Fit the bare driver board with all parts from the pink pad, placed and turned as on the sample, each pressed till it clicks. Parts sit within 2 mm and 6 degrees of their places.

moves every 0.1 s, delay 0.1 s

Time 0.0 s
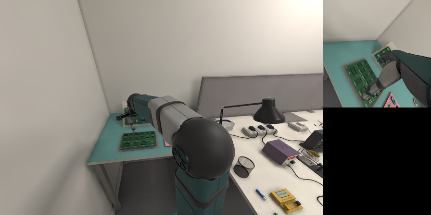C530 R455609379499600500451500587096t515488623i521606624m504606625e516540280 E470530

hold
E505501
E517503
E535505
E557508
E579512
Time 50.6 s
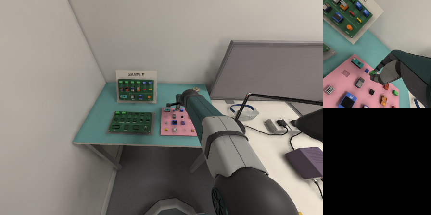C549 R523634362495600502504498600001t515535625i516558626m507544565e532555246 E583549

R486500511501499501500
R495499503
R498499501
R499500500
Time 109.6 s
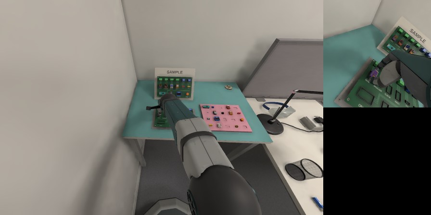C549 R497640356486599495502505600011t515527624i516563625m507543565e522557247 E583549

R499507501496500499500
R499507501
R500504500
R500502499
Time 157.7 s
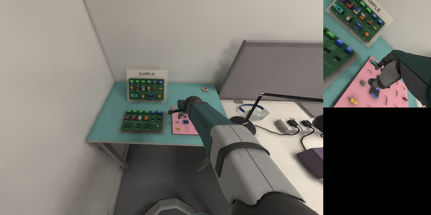C549 R526634348495600501505500600020t515522624i515571625m506543574e529548237 E583549

B540500500
B529500501
B517500500
hold
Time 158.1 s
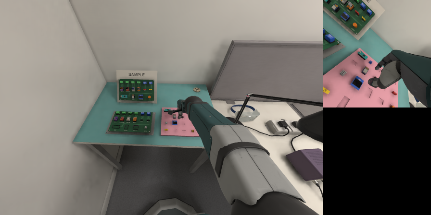C549 R526634348495600501505500600020t515522624i515571625m506543574e531548237 E583549

hold
hold
hold
hold
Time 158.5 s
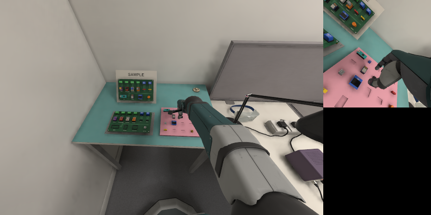C549 R526634348495600501505500600020t515522624i515571625m506543574e532548237 E583549

hold
R488500512500500501500t500502500i500498500
R475500524501500503500t500504500i500497500
R469501529501500504500t500502500i500498500
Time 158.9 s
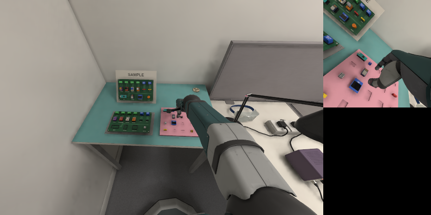C549 R523634352494600501505500600019t515523624i515570625m506543574e531549239 E583549

R470501528501500504500t500505499i500496499
R473506525501501504500t499500500i500501500
R476512522501501503500t500499500i500500501
R486514513501501502500
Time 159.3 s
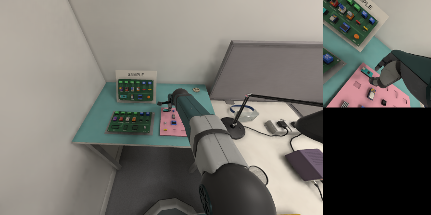C549 R511636363489599501505499600015t515526624i515569625m506543574e527557248 E583549

R494511504i500499500
R499506500
R500503499
hold
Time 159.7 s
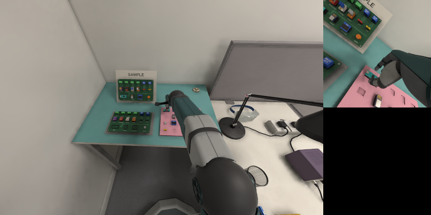C549 R509640366487599502506499600016t515525624i515569625m506543574e526561252 E583549

hold
R500500500
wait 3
R500507501
R500514501
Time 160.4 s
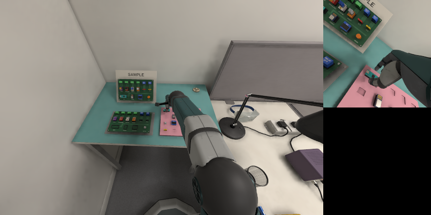C549 R509640366487599502506498600016t515525624i515569625m506543574e526561252 E583549

R500514501
R500507501
hold
R500501500
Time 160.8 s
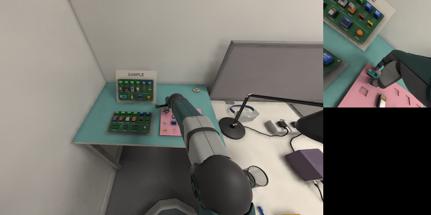C549 R509644366487599502506499600017t515525624i515569625m506543574e526563253 E583549

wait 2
Rt500505500i500496500
hold
Ri500495500
Rt500504500i500495500
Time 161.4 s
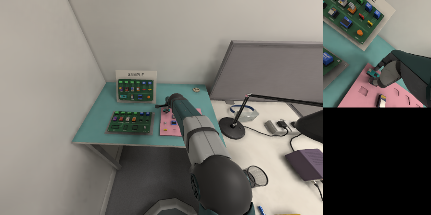C549 R509644366487599502506499600013t515527624i516566625m506543574e526563253 E583549

Rt500504500i500495500
Rt500504500i500495500
Rt500501499i500498499
Rt500505498i501495498m500500499
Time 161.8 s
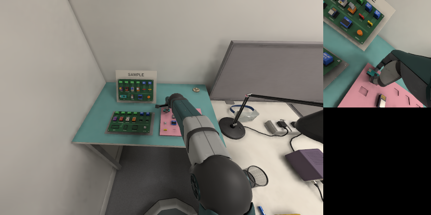C549 R509644366487599502506499600009t515529625i515562626m506543574e526563253 E583549

Rt500507498i501494498m500500497
hold
R500499500m500500497
R500496500m500500497
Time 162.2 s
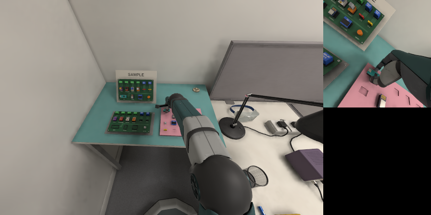C549 R509645366487599502506499600008t515530624i516560625m506544571e526563253 E583549

R500490500m500500497
R500482500t500504499i500497499m500500497
R498478494501500500500i500498499
R495478485501500501500
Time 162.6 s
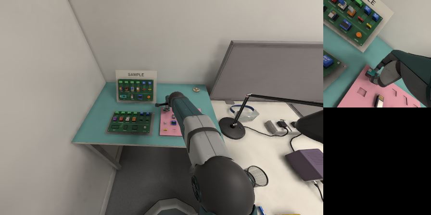C549 R509641366487599502506498600007t515530624i516560625m506544568e526562252 E583549

R492483474501501502500
R490491466501501503500m500500501
R489498461501500502500
R488500460501500502500
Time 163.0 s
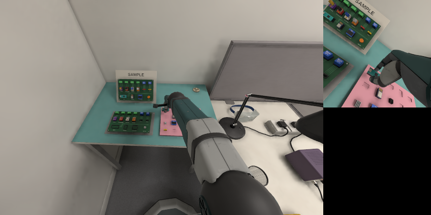C549 R506634357485599505507496600007t515530624i516561625m506544567e526553243 E583549

R490500467500500502500
R493500479
R496500490499499500500
hold
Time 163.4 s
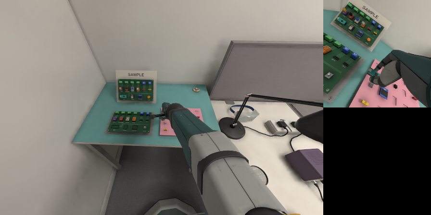C549 R502634344482598506507495600007t515530624i516561625m506544568e525545234 E583549

hold
R499500500
hold
B497500500
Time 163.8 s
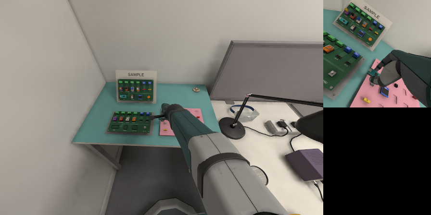C549 R501634343482598505506496600007t515530624i516561625m506544568e525545233 E583549

B489500500
B477500500
B464500500
B453500500
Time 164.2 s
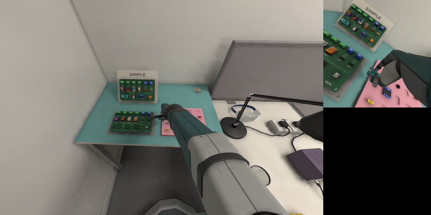C549 R501634343482598505506496600007t515530624i516561625m506544568e525545233 E583549

B444500500
B438500500
B434500500
B433500500
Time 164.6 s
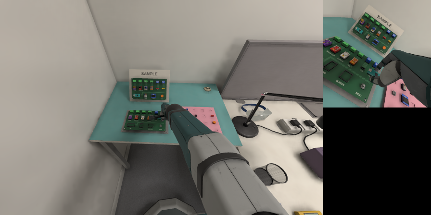C549 R501634343482598505506496600007t515530624i516561625m506544568e525545233 E583549

B435500500
Rt501503500 B439500500
B446500500
B455500500
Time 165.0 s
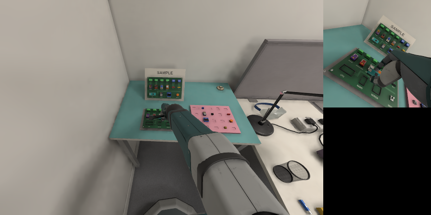C549 R501634343482598505506496600007t515530624i516561625m506544568e525545233 E583549

B466500500
B478500500
hold
hold
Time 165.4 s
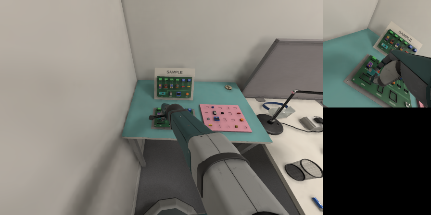C549 R501634343483598505506496600008t516530625i516561625m506544568e526545233 E583549

hold
hold
hold
hold
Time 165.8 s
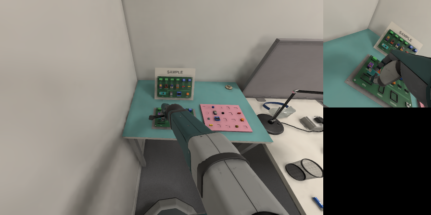C549 R501634343482598505506496600008t516530625i516561625m506544568e525545233 E583549

R496502501493500499500
R493505501487500498500
R495509501490500498500
R498509500496500499500
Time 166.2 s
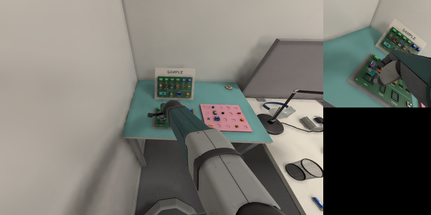C549 R500635343483599496506505600008t516530625i516561625m506544568e524547236 E583549

R500506499
R500503500500500500500
R500502500
hold
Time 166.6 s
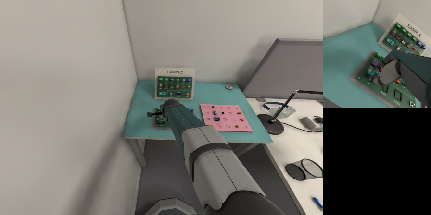C549 R499638343484598492506509599008t516530625i516561625m506544568e524549238 E583549

hold
hold
R502506500501500500500
R503511499502500500500
